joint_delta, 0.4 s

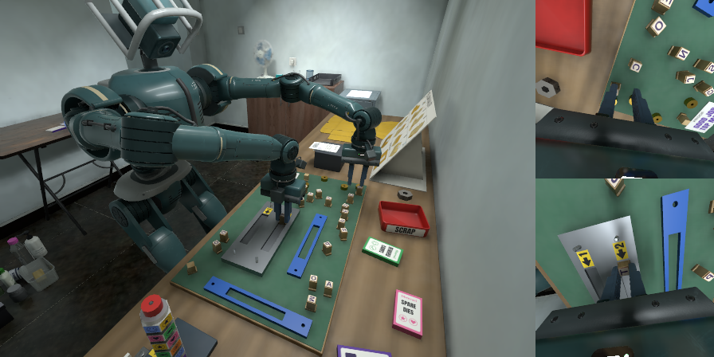R joints 100 18 -113 90 -80 70 -22, 471 -49 51, 0 0 -100, 100 1 0, 16. L joints 93 18 -108 46 -76 80 -54, 624 194 72, 0 0 -100, -99 -17 0, 26. Torso joints 340. Base. Camera 697 -571 511, -40 77 -51, 89 45 -2

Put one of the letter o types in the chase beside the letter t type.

R506502505501505507499510 B500500500
